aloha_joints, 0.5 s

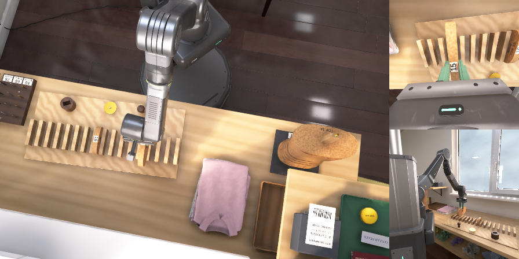R joints 53 51 90 1 37 -7, 315 -437 149, 3 -2 -100, -72 -69 -1, 20. Torso joints 533. Base. Camera 623 -439 1478, -16 14 -98, 62 78 1
[0.918, 0.885, 1.565, 0.022, 0.652, -0.125, 0.18, 0.533, 0.000, 0.000, 0.000]

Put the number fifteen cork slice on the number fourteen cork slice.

[0.782, 0.619, 1.807, 0.213, 0.371, -0.034, 0.00, 0.533, 0.000, 0.000, 0.000]
